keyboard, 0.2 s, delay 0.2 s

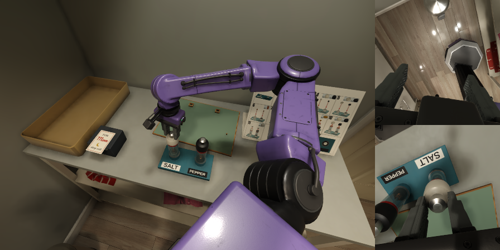R -59 496 382, 0 100 0, -88 0 47, 33. L -531 224 -147, 0 100 0, 73 0 69, 94. Base. Head -43 50. Camera 682, 0 76 65, 100 0 0

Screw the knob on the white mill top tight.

R> q24
